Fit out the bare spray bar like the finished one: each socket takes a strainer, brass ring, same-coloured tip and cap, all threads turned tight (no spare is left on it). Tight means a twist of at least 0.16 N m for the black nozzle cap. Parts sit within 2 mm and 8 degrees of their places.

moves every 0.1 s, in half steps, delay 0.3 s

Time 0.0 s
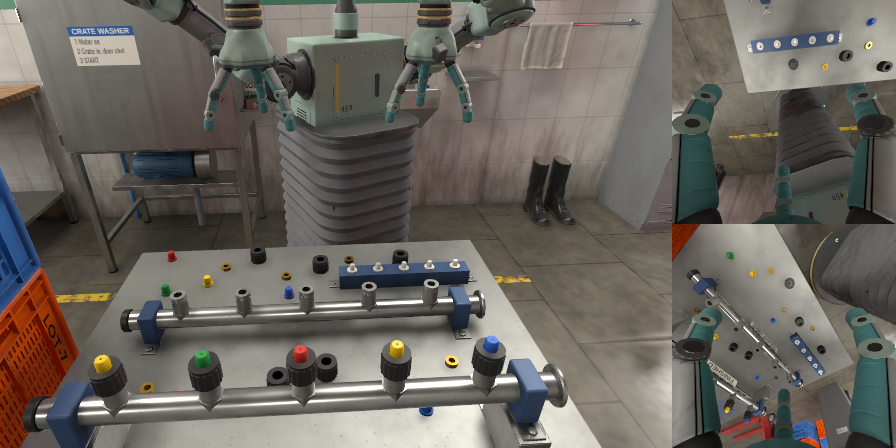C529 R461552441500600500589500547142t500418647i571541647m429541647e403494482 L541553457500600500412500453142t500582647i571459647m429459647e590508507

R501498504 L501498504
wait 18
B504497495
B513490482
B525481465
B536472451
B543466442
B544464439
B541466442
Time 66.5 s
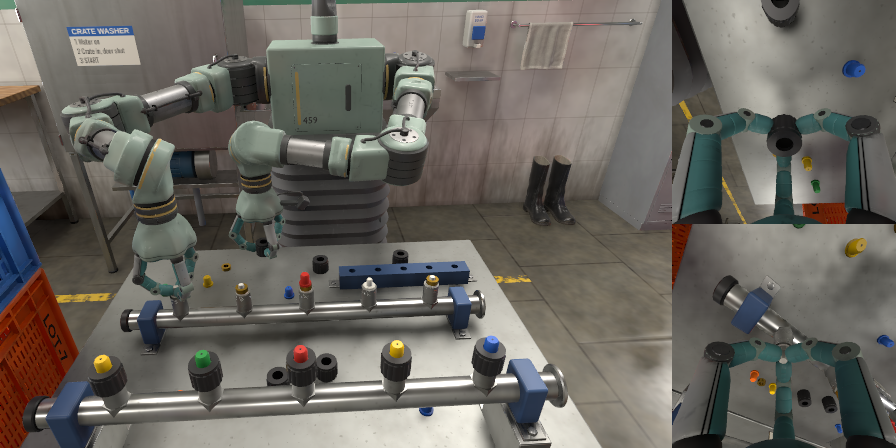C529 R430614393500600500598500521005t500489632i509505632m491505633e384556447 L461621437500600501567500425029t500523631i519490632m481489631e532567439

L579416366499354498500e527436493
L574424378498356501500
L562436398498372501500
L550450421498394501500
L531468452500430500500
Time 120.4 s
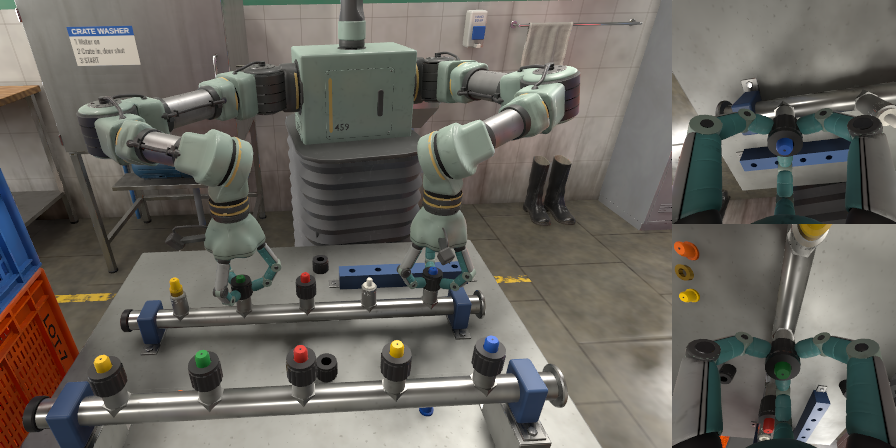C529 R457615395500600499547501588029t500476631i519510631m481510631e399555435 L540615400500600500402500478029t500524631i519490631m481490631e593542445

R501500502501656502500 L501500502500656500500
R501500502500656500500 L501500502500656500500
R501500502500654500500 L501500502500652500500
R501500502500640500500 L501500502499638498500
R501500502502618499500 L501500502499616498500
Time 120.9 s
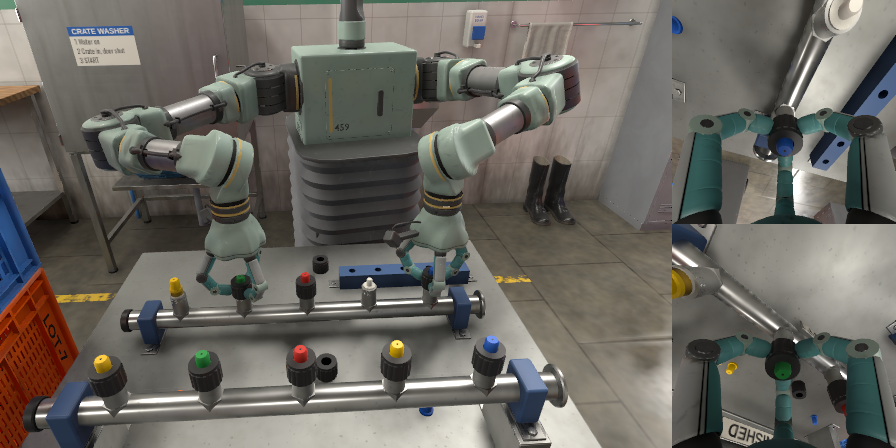C529 R457615395500600500600500504029t500476631i519510631m481510631e399561435 L539615400500600500431500573029t500524631i519490631m481490631e592539445

R501500502500578500500 L501500504500578500500
R501500504500544500500
L503500503500518500500
hold
hold
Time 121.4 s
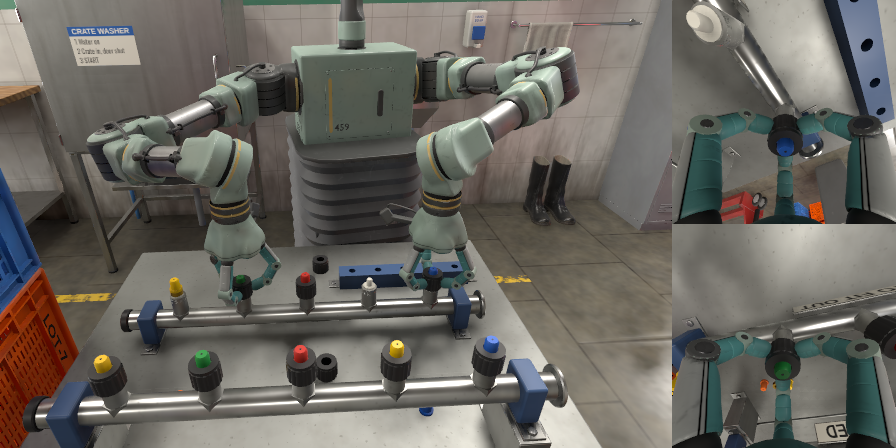C529 R457615394500600500573500431029t500476631i520510631m481510631e400565435 L539615400500600500503500600029t500524631i519490631m481490631e590537445

hold
Rt500505498i494496497m506496497 Lt500495498i494505497m506504497
Rt500502499i498498499m502498499 Lt500498499i498502499m502501499
Rt500499500i501500500m499500500 Lt500501500i501500500m499500500
R501500504500498500500t500498500i502501500m498501500 Lt500502500i502499500m498499500
Rt500496500i503502500m497501500 L501500504500498500500t500503500i502498500m497499500
R501500502500492500500m497501500 L501500504500492500500t500503500i502498500m497498500
R501496502500470500500i502501500m498501500 L501498502500470500500i502499500
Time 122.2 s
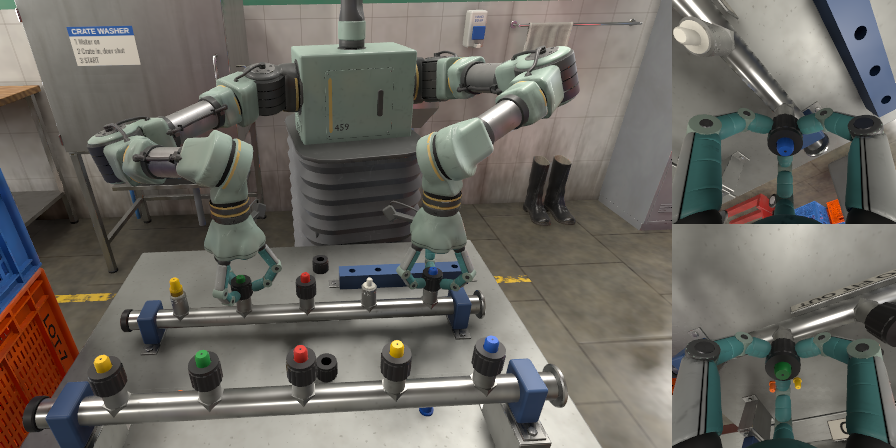C529 R457615394500600500569500428032t500475631i521511631m479511632e400565435 L539615400500600500508500600032t500525631i521489631m479490631e590536445

R501496502500442500500i502501500m498502500 L501498502500442500500i502499500
R501494504500404500500t500500501i502501501m499502501 L501498502498404501500t500501501i502499501m499498501
R501496504500374500500t500500501i501501501m499502501 L501498504498374501500i502498501m499498501e505524496
R501496504500354500500i501501501 L501496504498354501500
R501496504500346500500 L501496504500346500500t500500501
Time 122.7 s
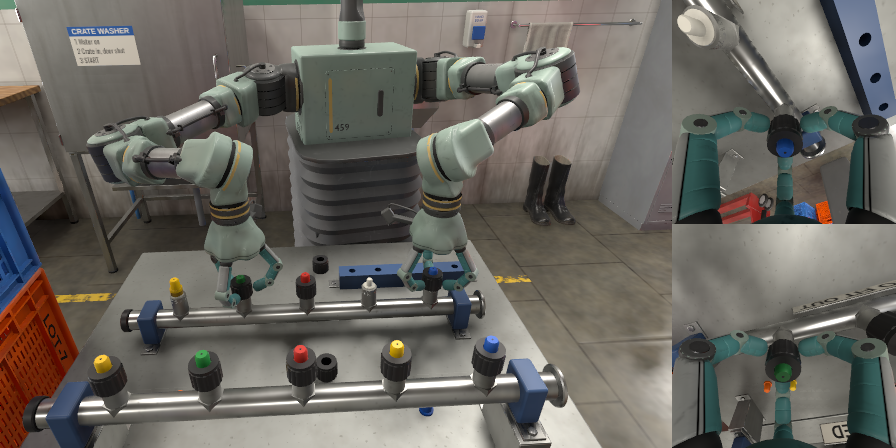C529 R457615395500600500585500447039t500472631i524513632m476513632e400564435 L539615400500600500483500599039t500528631i524487632m477488631e590537445

R503498501500342500500 L501498504500342500500
R501498502500340500500 L501498504500340500500
R501498502500340500500 L501498502498340501500
R501496502500340500500i500501500 L501498504500340500500
R501496504500340500500 L501498502498340501500
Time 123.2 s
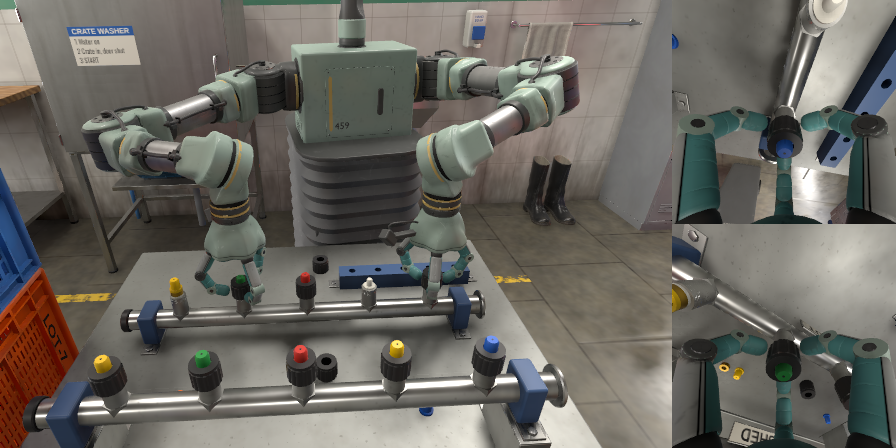C529 R457615395500600500590500544040t500472632i525514632m476514632e399558435 L539615400500600500408500539041t500529633i525486632m476486632e592541444

R501496502500338500500 L503496503500340500500
R501496504500338500500 L503496501500340500500
R501496502500340500500 L501498504500340500500
R501496502499340498500 L501498502500340500500
R503496501499340498500 L501498504500340500500e502534499
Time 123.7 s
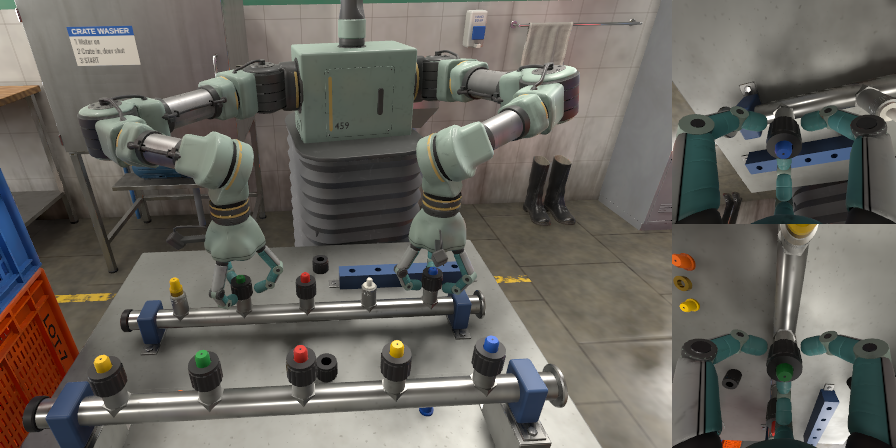C529 R457615395500600500505500600040t500472632i524514632m476514632e399552434 L539615400500600500421500438041t500529633i525486632m476486632e593545444

R501496502500340500500 L501498504500340500500
R501498504500340500500 L501498504500338500500
R501498504500338500500 L501498504500338500500
R501498504500338500500 L501498504500340500500
R503496501500338500500 L501498504500340500500
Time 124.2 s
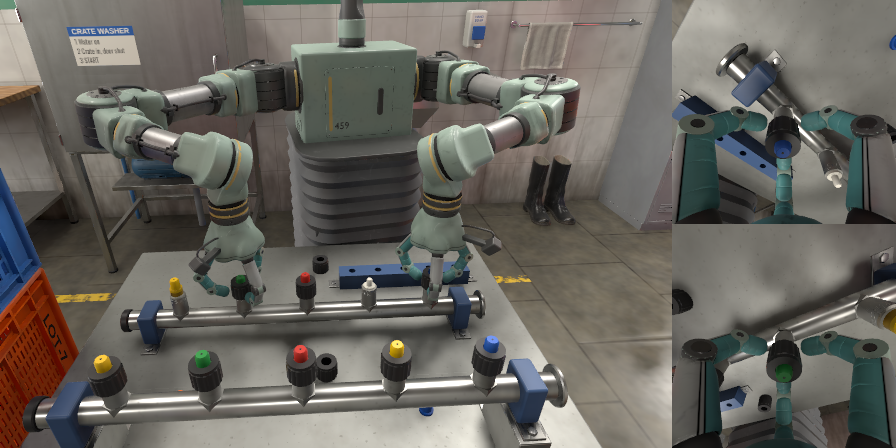C529 R457615394500600500421500561041t500472632i524514632m476514632e399548434 L539615400500600500506500400041t500529633i525486632m476486632e594550444

R503496501500340500500 L501496502499340498500
R503496501500340500500 L501498502500340500500e494540500
R501496504500340500500 L501498502500340500500
R501498504500340500500 L501498504500340500500
R501496504500342500500 L501496504500344500500
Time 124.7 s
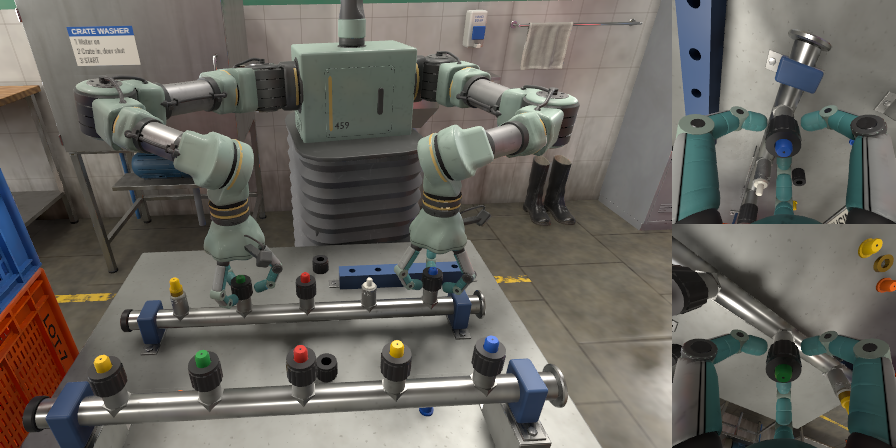C529 R457615394500600500413500450041t500472632i524514632m476514632e400544434 L539615400500600500594500467041t500529633i525486632m476486632e594556445

R501496502500358500500 L501496504500358500500
R501496502500382500500 L501498502500382500500
R501498502500420500500 L501498502500420500500
hold
hold
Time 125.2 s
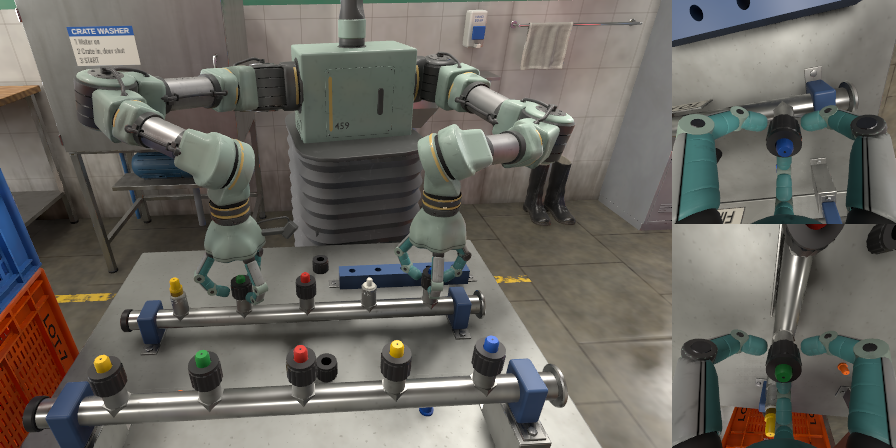C529 R457615395500600500495500400041t500472632i524514632m476514632e401540434 L539615400500600500579500561041t500529633i525486632m476486632e593563445

hold
hold
hold
Rt500504500i497498500m504498500 Lt500495500i497502500m503502500
R501496504500502500500t500505500i496497500 L503498503500502500500t500494500i496502500m504502500
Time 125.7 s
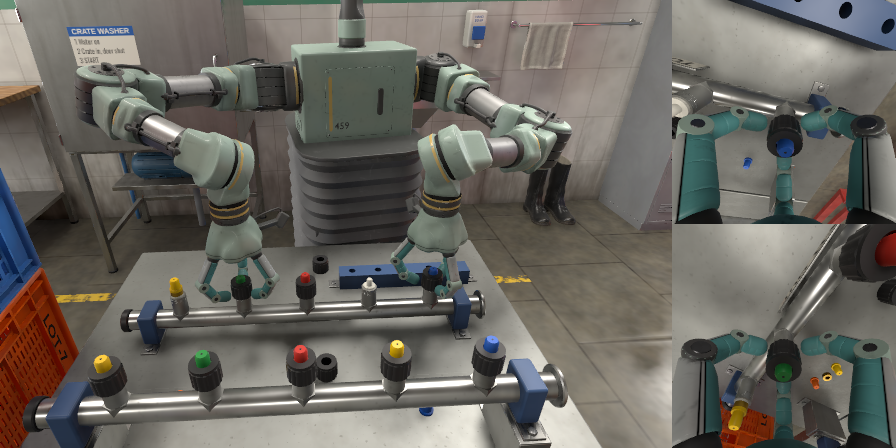C529 R457615394500600500514500401041t500472632i524514632m476514632e401539434 L539615400500600500566500575041t500529633i525486632m476486632e593564445

R501496504500512500500m504498500 L503498503500512500500i496502500
R501496504500524500500t500503500i496497500m504498500e505498496 L503498503500524500500t500501500i496502500m504502500
R501496502500548500500t500498500i499500500m501500500 L501496502500548500500i496502500m504502500
R501496502500570500500t500501499i496498498m504497498 L501498502500572500500t500501500i499500500m501500500
R501498502500602500500t500505497i491496495m508494495 L501498504500602500500t500496498i496503497m504502497
R501498504500626500500t500508496i489494493m511493493 L501498504498626501500t500493496i492506494m508504494e501478497
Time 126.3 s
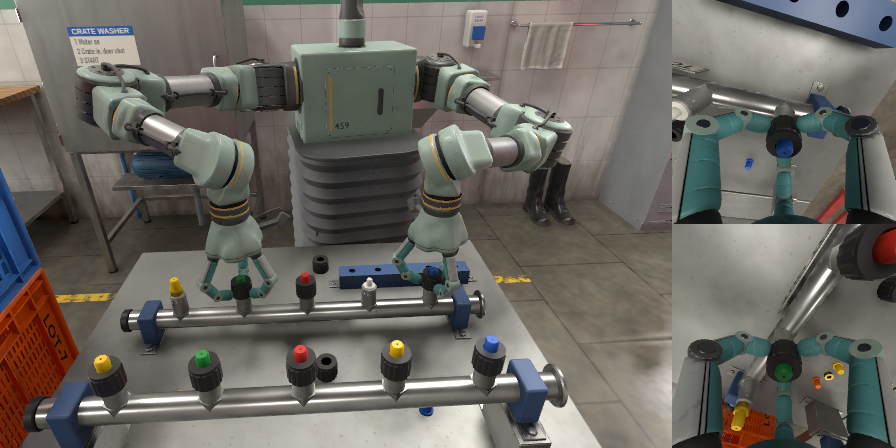C529 R457615395500600500504500400032t500476633i521512633m480513633e401539434 L539615400500600500574500567033t500526633i521488633m480489633e593563445

R501496504500644500500m509494494 L502496506498644501500t500494497i493505496m507504496
R501496504500652500500t500506497 L501496504500652500500t500496498
R501496504500656500500i491496495 L503496503500656500500
R501496504498656501500 L503496503500656500500m507502497
R501496504499656503500 L503496503500656500500
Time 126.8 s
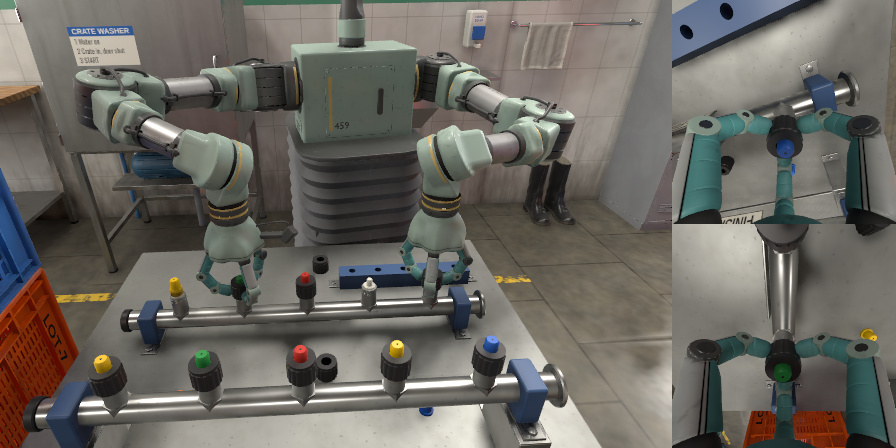C529 R457615394500600501438501421029t500477632i519510631m482511632e400542434 L539616400500600500600500504030t500524632i519488632m481490631e594558445

R501496504501656502500 L503496503500656500500
R501496504500656500500 L503496503500656500500t500495498i493505496m508503496
R501496504500658500500 L503496503500656500500t500494497i492506495m509504495
R501496504498658501500 L503496503500656500500i491506494m510505494
R503496503500658500500 L503496503500658500500e496478499
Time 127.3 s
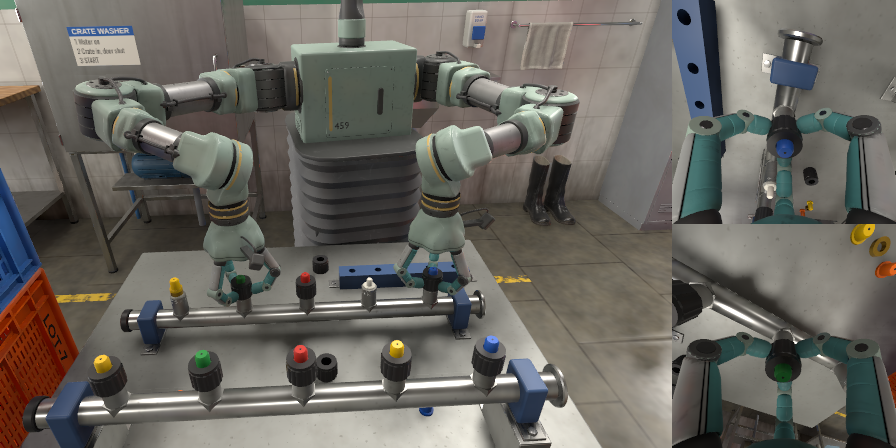C529 R457615395500600501401500513029t500477632i519511632m482511632e399547434 L539616400500600500554500416030t500524632i519488632m481489632e594551444

R503496503500656500500 L503496503501658502500
R503496503500656500500 L503496501501658502500m510504495
R503496503501656502500 L503496501500656500500
R501496504501656502500e505520496 L503496501500656500500
R503496503500656500500 L503496501500656500500
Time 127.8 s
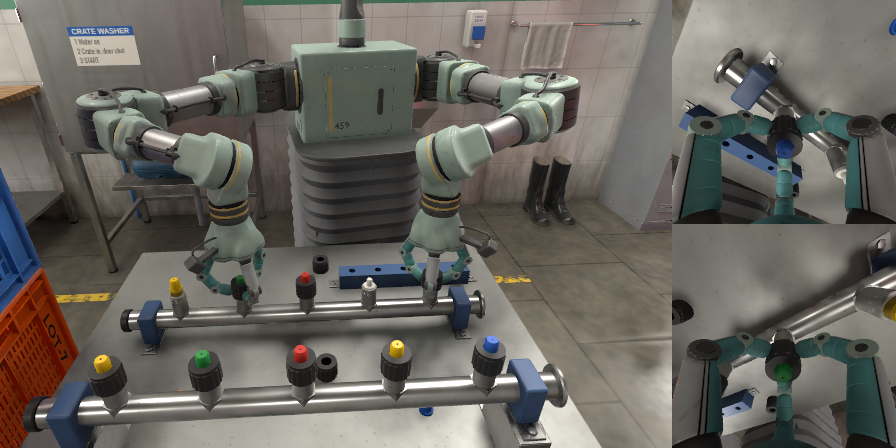C529 R457616395501600500462500592029t500477632i519511632m482511632e399551435 L539616400500600500454500411029t500523632i518488632m481490632e594546445

R501496502500658500500 L503496501500658500500
R501496502500658500500 L503496501500658500500
R501496502500658500500 L503496501500658500500
R501496502500656500500 L501496502500656500500
R501496502500656500500 L501496502500656500500
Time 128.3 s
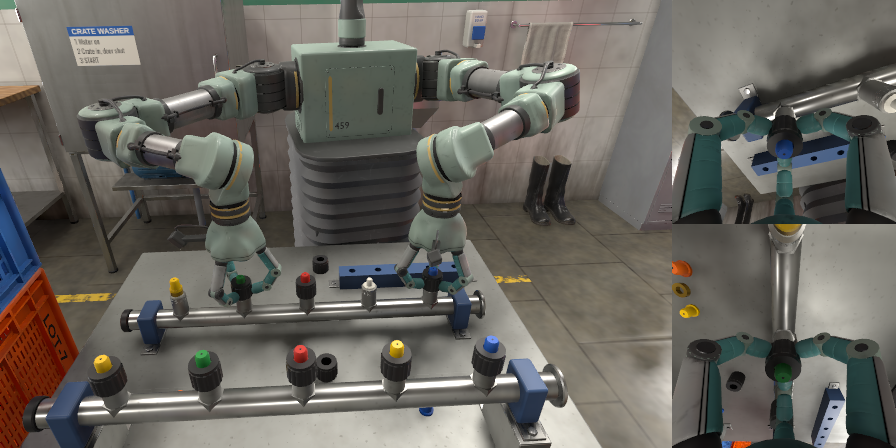C529 R457616395500600500560500580029t500477632i519511631m482511632e399556435 L540616400500600500400500495029t500523632i518488632m481490632e592541445

R501496502500656500500 L501496502500656500500
R501496502500654500500 L501496502501654502500
R501496504500638500500 L501496502500640500500
R501496504500616500500 L501496502500616500500
R501496504500578500500 L501496504500578500500t500496498i495504497m507501497
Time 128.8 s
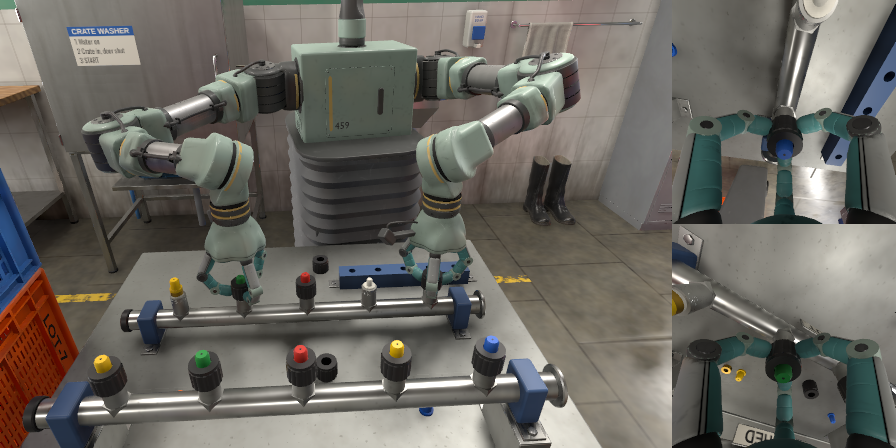C529 R457616395500600500599500488029t500477632i519511632m482512632e399562435 L539616400500600500446500584029t500523632i518488632m481490632e591538445

L501496504t500495497i494504496m508502496
R501496504500518500500 L501496504500518500500t500496498i495504497m507501497
hold
hold
hold
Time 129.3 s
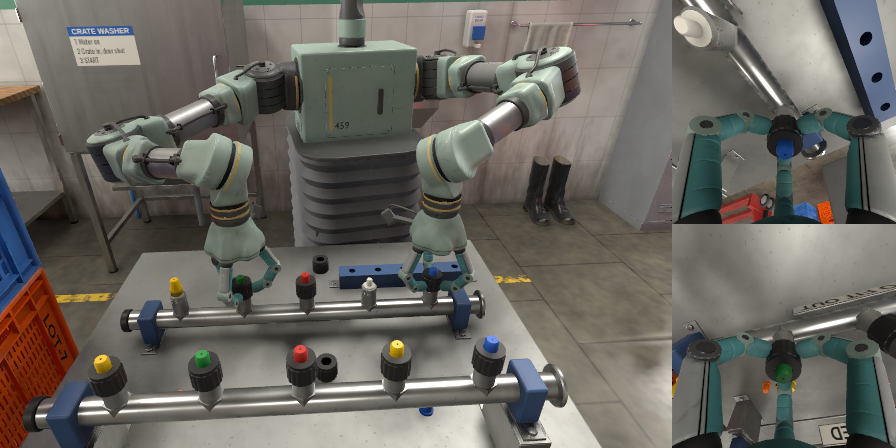C529 R457616394500600500573500432029t500477631i519511632m482512632e400565435 L539616400500600500505500600029t500524632i519488632m481489632e591536445

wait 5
Rt500503499i495498498m504497498 Lt500498499i497502498m503501498
Rt500501500i499500500m501500500 Lt500501500i499500500m501500500
Rt500498500i501501500m499501500 Lt500502500i501499500m499499500
Rt500497500i502501500m498501500 L501496504t500503500i502499500m498499500
R503496503500498500500t500496500i503501500m497501500 L501496504500498500500t500504500i503498500m497498500
R503496501500492500500t500497500i503501500 L501496504500492500500i503498500m497498500
R503496501500470500500 L501496504500470500500i503499500m497498500e499512498
R501498502500442500500i502501500m498501500 L501498502500442500500
